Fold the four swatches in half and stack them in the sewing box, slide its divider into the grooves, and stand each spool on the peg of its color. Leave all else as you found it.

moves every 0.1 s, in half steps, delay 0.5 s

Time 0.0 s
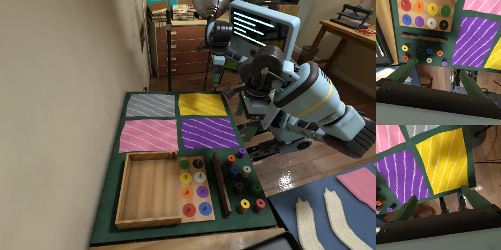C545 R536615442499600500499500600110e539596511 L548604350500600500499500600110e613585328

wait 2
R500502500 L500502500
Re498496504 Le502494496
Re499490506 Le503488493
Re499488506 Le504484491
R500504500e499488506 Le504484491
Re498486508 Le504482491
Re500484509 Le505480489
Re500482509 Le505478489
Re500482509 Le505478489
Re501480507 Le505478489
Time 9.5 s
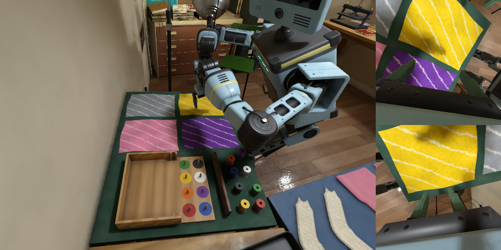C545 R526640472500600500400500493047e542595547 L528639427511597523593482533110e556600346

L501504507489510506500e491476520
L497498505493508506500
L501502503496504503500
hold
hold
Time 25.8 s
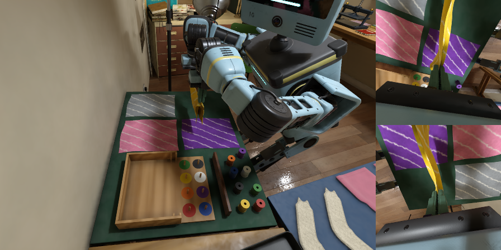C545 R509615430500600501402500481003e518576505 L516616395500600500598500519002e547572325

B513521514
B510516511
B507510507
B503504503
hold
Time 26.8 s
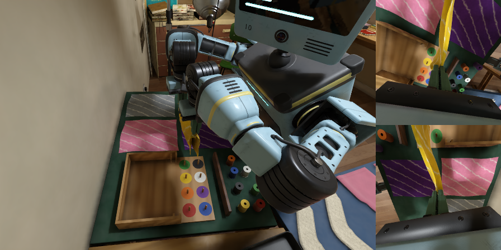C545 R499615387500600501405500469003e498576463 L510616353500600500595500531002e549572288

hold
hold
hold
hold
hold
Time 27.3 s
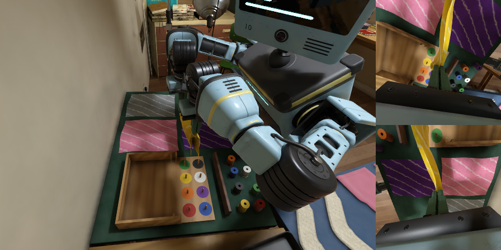C545 R499615388500600501405500469003e498576463 L510616354500600500595500531002e549572288

hold
hold
hold
hold
hold
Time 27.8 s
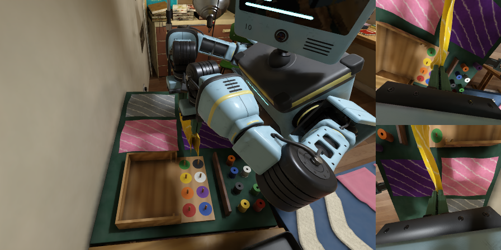C545 R499615388500600501405500469003e498576463 L510616354500600500595500531002e549572288

hold
hold
hold
hold
hold
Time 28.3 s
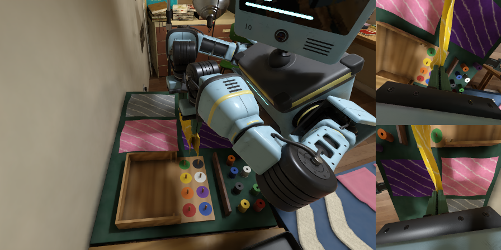C545 R499615388500600501405500469003e498576463 L510616354500600500595500531002e549572288

hold
hold
hold
hold
hold
Re496518498
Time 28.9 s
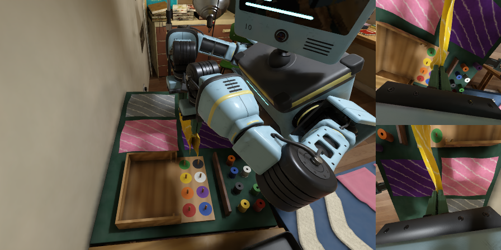C545 R499615388500600501405500469003e498576463 L510616354500600500595500531002e549572288

Re493532490
Re493532490
R497500496 L497500496
R494500493501500503500 L493500492499500502500
R490500489500502504500e503486495 L488500488498502504500
R486500487499502506500e503486495 L483500483499502506500
R482500483497502507500e501496489 L481500480498502508500
R480500477498502510500 L478500476498502510500
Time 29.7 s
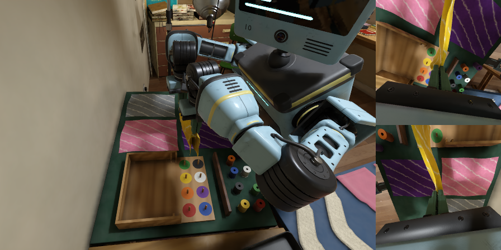C545 R499615388500600501405500469003e497581462 L510616354500600500595500531002e549572288

R477500474498504510500 L472500471498504510500
R474502470497504512500 L469500468498504510500
R471500467496504514500 L467500467497504512500
R470498466496504514500 L466500464496504514500
R470500466497504512500 L464500463496504514500
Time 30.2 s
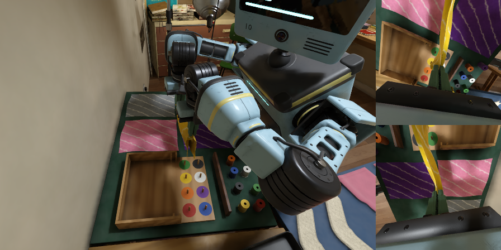C545 R496615384496600500405496470003e498580460 L507616350496600499595504529002e550572287

R470500466496504514500 L464498463496504514500
R470500464496504514500 L466498464496504514500
R472498465496504514500 L467498462496504514500
R472498465496504514500 L467500462496504514500
R472498465496504514500 L467500462498502514500e516504485
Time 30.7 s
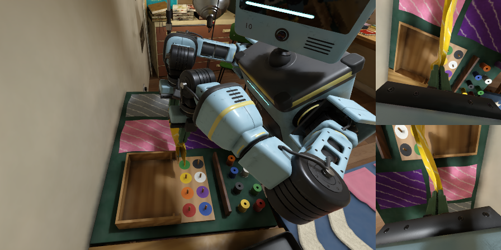C545 R489615376485599497405485474003e498579453 L498616342486599497596515526002e553574283

R472500465498504514500e509490471 L466500464498504514500e514500489
R473500463498504514500 L467498462496504514500
R471498462497504516500 L468496461496504514500
R470498460496504518500 L466500460497504516500
R469500457496504518500 L463502456497504521500
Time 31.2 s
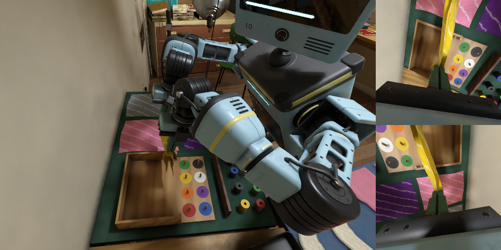C545 R481615367474596494406473478003e500578446 L489616331474596494594527521002e556576280

R471502453495504520500 L463502452497504521500
R472504451497504521500 L464502450498504519500
R473506454497504521500 L465504453497506521500
R474508457497504521500 L465506457497506521500
R474508461497506521500 L469508463497504521500
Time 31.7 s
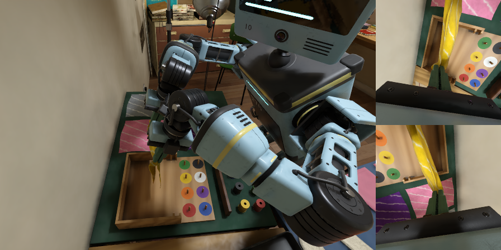C545 R473615356460592493410460483003e503577436 L480616321461592492590540517002e560577276

R476510471497504521500 L472508471497504521500
R479510479496504518500 L476510480498504519500e514512489
R483516490497504512500e501520489 L483516490499502513500e508508493
R489524495499502506500 L486524496499502506500
R491532500 L489532499
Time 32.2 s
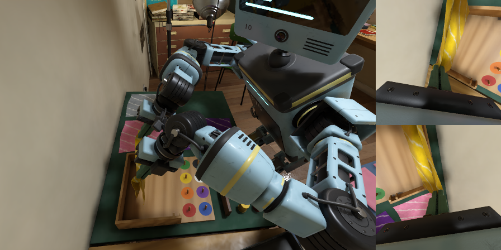C545 R465616344444583492418444488002e507578425 L470617308445583492582556511002e565583271

R494534499 L494534499
R496534500 L496532500
R498530499 L498530499
R497526501 L498524499
R497520501 L498520499
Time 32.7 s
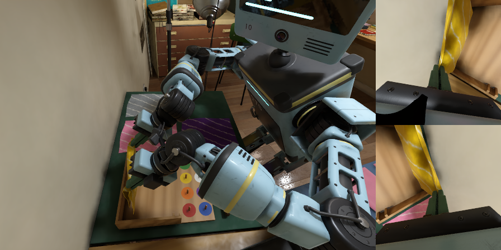C545 R460620339434575493426434492002e509582419 L464621303434575493574567508002e567586269

L500512500
R500504500 L500504500
hold
hold
hold
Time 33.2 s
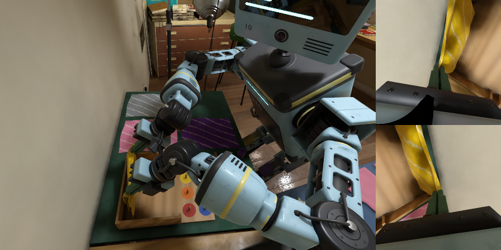C545 R459629339434575493426433492002e509587419 L463630303434574493574567508002e567590269

hold
hold
hold
hold
hold
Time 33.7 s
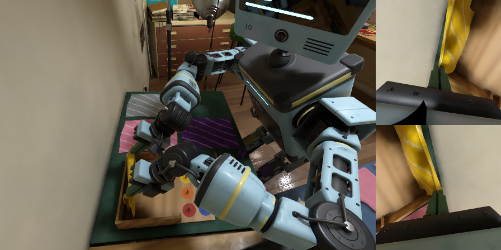C545 R459630339434575493426433492002e509588419 L463631303434574493574567508002e567591269

hold
R494502499499500502500 L494502499501500503500
R487506499499500506500 L487506499500500504500
R485512499498500508500 L483512499498500508500
R486514498498500508500 L485514499498500508500
R494514499499500506500 L494514499499500506500
R504514500 L504514500
R517516501501500498500 L517518501501500498500
R525518503502500496500 L525518503502500496500
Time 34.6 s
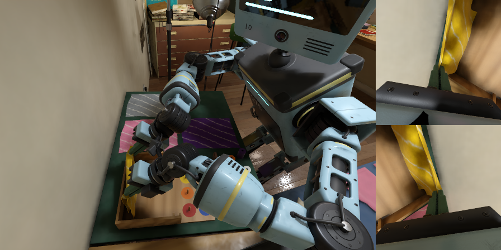C545 R457631339432573493428431492002e509589419 L461632303432573493572568508002e566591270

R527518504501500494500 L527518504501500494500
R524518505502500492500 L525518503500500491500e506494496
R523518502500500491500 L522518504500500491500
R523518502500500491500 L522516501502500492500
R522516501502500492500 L523518502502500492500
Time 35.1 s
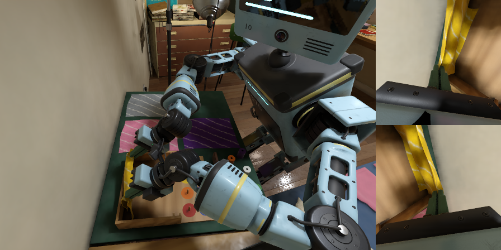C545 R458635339430571492429430492002e508591419 L462636303430571493571570508002e567594269

R519516502502500492500 L522516501502500492500
R517514501501500494500 L515514501501500494500
R511510501500500496500 L508510502500500496500
L504504502
R502500501501500498500 L502500501
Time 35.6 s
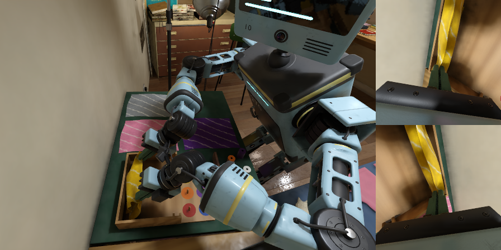C545 R465640340436576493424436492002e507593421 L469641304436576493576564508002e570594267

R500500500
hold
hold
R506504501 L506506501501500498500
R513510501499500497500 L513512501500500496500
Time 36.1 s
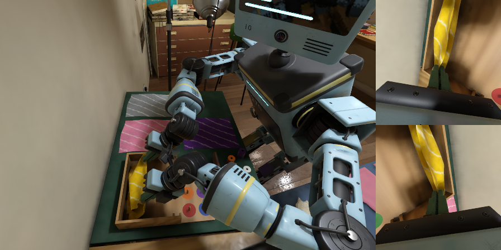C545 R468642340439579493422438491002e507595421 L471644304439579493578562508002e570594267

R519518502501500494500 L519518502501500494500
R525522503502500492500 L523522502502500492500
R530526503502500492500e500506500 L528526502502500492500
R527526504502500492500 L530526503502500492500
R527526504502500492500 L527526504500500491500
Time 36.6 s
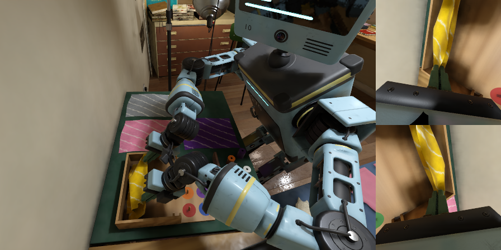C545 R469643340440579493421439491002e507595421 L473645304440580493579561508002e571595267

R527528504500500491500 L525528503500500491500
R525528503499500493500 L525528503501500494500
R525526503501500494500 L525526503501500494500
R521520503503500495500 L522520501
R514514502 L515514501502500496500
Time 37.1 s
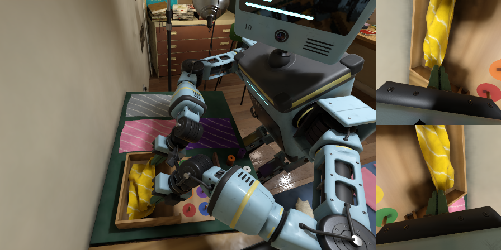C545 R475649341445583494417445491002e507597421 L479650305445583494583555509002e573596266

R506508501 L506508501
hold
R500502500
hold
hold
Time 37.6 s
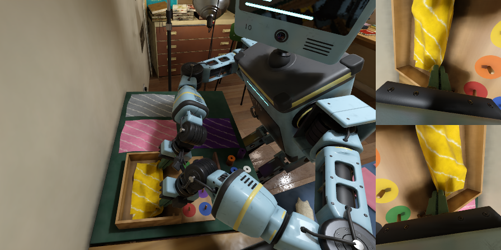C545 R482656341450586494414450490002e507601422 L486657306450586494586551509002e575598265

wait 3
R500498500500500500512 L502498501500500500512
R502496501500500500518 L502496501500500500518
R504494500 L503494499
R504492500 L504492500
R511484501499500497500 L511484501499500497500
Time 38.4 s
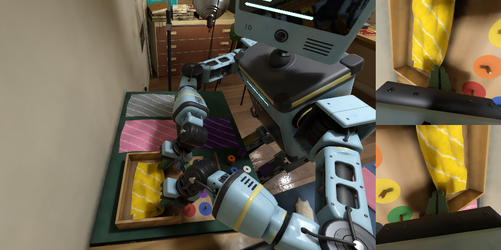C545 R482657341450586495414450490002e507602422 L486658306450587495586550510002e576598264

R514474502500500496504 L517476501500500496504e509482495
R517464501502500492500 L519466502500500491500e506476496
R519458502501500487504 L519458502501500487504e500474500
R519456502502500481500 L517456501502500481500
R514456502503500475504 L515458501502500477504
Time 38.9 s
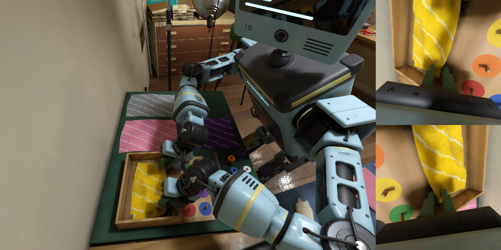C545 R483655341450587495414450490020e507601422 L487656306451587495586550510020e576597264

R513456500503500475500 L513458501501500474500
R511460501503500475504 L511460501501500474504
R508468502501500478500e503480493 L508466502503500479500
R504476500501500485500 L505476503503500484500
R503486499502500492500 L502488501
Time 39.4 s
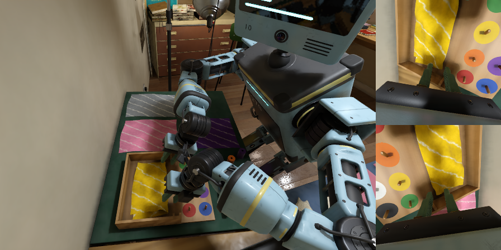C545 R488646342459591495410459490028e507597422 L491647306459591496591541510028e577592264

L500498500499500497500
hold
L500500500
R501500503 L502500501
R506502511 L508500511501500498500
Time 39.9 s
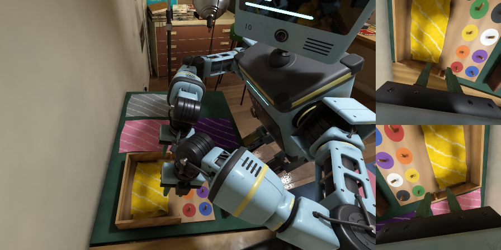C545 R490636342479598497403479489036e508592420 L494637307479598498597521511036e571586267

R513502524499500497500 L513500524
R522500541500500496500 L522500541500500496500
R529498556501502494500 L530500554500500496500
R537500566501500494500 L537500566501500494500
R542500575502500492500 L544500576502500492500e475490515
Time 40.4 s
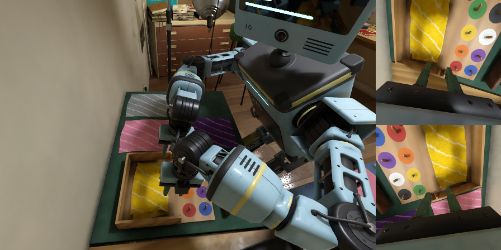C545 R490635342479598498403479489036e508592420 L494637307479598498597521511036e571586267

R544500580502500492500e476494575 L546500581502500492500e471486520
R544500580502500492500e479480572 L544502580502500492500e466486521
R545500579502500492500e484490572 L544502576502500492500
R545500579502500490500 L542500575502500492500
R544500576502500490500 L542500575500500491500
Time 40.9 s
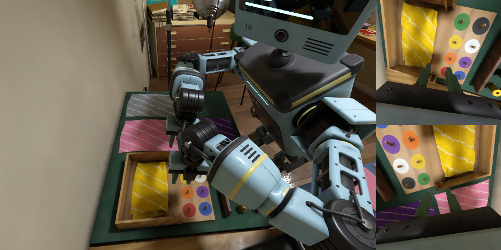C545 R497636354483598498402483489036e502594432 L501637319483598498598517511036e568586269

R542500575502500492500e494492564 L543502573500500491500
R540502574502500492500e497474567 L541502572501500494500
R541506572502502492500 L539506571503500495500
R539516571 L539518571503500495500
R538530569503500495500 L538532569501502494500
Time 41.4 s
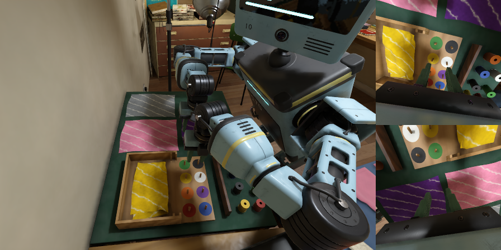C545 R509636376489599498401489489036e497593451 L513637340490599499599510511036e560582275

R538544569503500495500 L535544567
R536550565501500494500 L534550564502500496500
R531550556 L531550556502500496500e465522550
R527546546 L527544546
R521536536501500498500 L519534535501500498500
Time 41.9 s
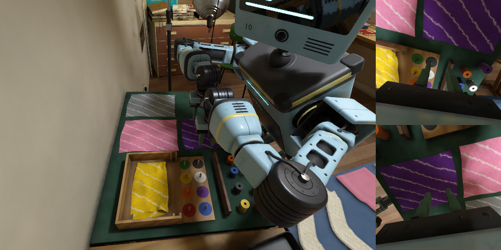C545 R521638397495600499401495489036e497593472 L525640362496600500599504511036e546582289

R513524524 L513526524
R507512512501500498500 L506512511501500498500
hold
hold
hold
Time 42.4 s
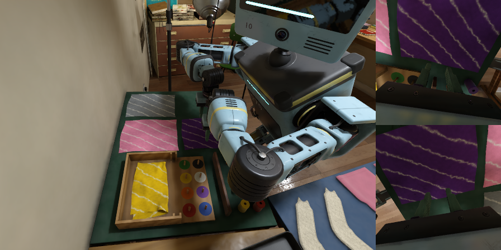C545 R529650412499600499401499489036e499600483 L532651376499600499599501511036e538587300

R500510500 L497510501
R501520503 L497520501
R505526504 L499524502
R505528504 L498524504
R504524502 L497522501
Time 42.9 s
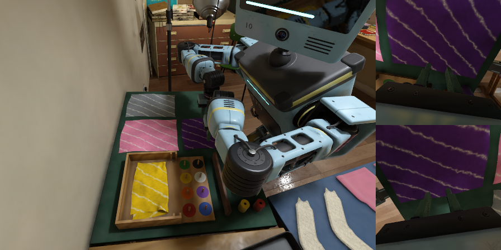C545 R531653415500600500401500489036e500602486 L534654379500600500599500511036e536590303

R502520501 L498518499
R500514500 L498512499
R500510500 L499508502
R500506500 L499506502
R500508500 L500506500
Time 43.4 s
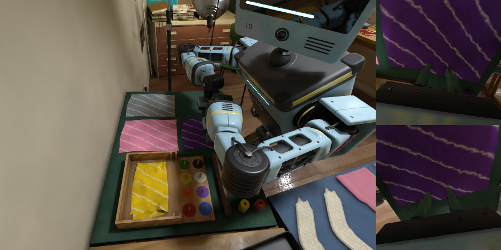C545 R531658415500600500401500489036e501605487 L534659380500600500599500510036e536593303

hold
R500510500 L500506500
hold
hold
R500508500
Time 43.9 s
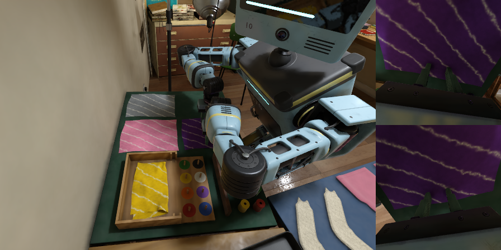C545 R531661416500600500401500489036e501608487 L534662380500600500599500511036e536595304

R500506500501500498492 L500506500500500500492
hold
hold
R502506501
R502506501500500500495 L498506499500500500495
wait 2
R500506500501500498494 L500506500500500500493
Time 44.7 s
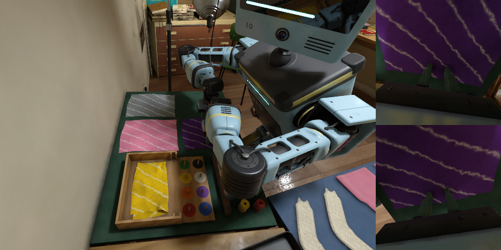C545 R531661415500600500401500489030e501608487 L534663380500600500599500511029e536595304

hold
hold
hold
R500506500500500500494 L501506498500500500495
hold
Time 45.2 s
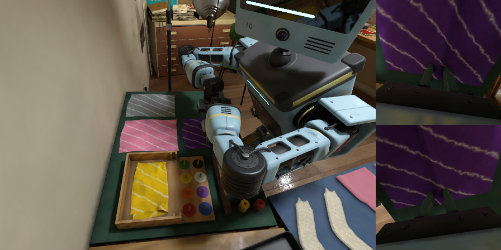C545 R531661415499600500401499489025e501608487 L534663380500600500599500511025e536595304

hold
hold
R502506501501500498495 L498506499500500500494
hold
hold
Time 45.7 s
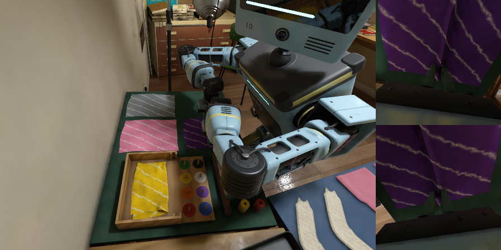C545 R531661415499600500401499490015e501608487 L534663380500600500599500510015e536595304

hold
R500506500500500500495 L498506499500500500495
R500506500500500500495 L498506499500500500495
hold
hold
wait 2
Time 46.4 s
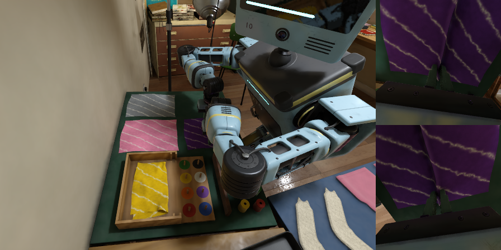C545 R531661415500600500401500490011e501608487 L534663380500600500599500510009e536595304

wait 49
Re502520501
Re505534503 Le497498501
Re507536503 L500504500
R502500501 L500498500
R502492501 L501492498
R500480500e494480499 L501480498
R500470500500500500495 L500470500
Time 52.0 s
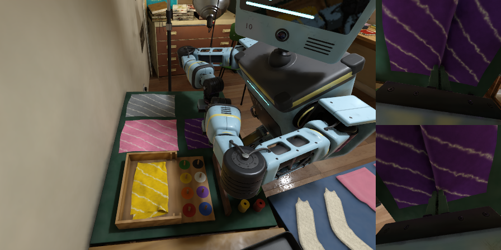C545 R531661415500600500401500490003e502611487 L534663380500600500599500510002e535595304

R500464500 L500464500
R500458500 L500460500
R500452500 L500454500
R500448500 L501448498
R498442499 L499442497
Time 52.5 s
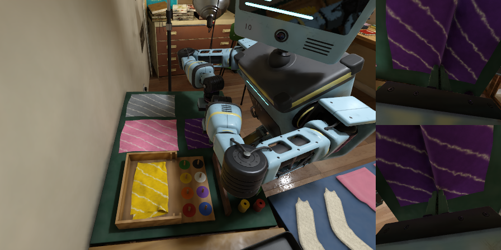C545 R531658416500600500401500490003e501610487 L534659380500600500599500510002e536592303

R498438499 L500438500
R496434498e496448494 L497434496499500502500e510456498
R494430495499500502500e499424497 L493430492e511452494
R485424484e501424487 L485426484498500504500
R477424474500498504500e499438479 L478426476498500504500
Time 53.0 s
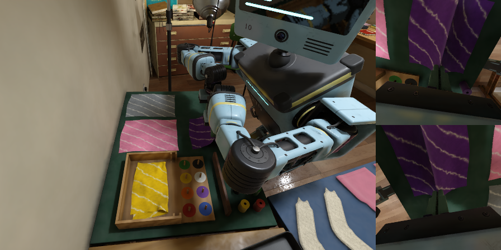C545 R531646416500600500401500490002e500604486 L534647380500600500599500511002e536587303

R469434468500498504500e504438478 L471434467498500504500
R466444464500500504500e505438480 L466446464500500504500
R463464461499500506500 L464466463499498506500
R463482461498500510500 L463482461498498508500
R460494459499500513500 L460492459499500511500
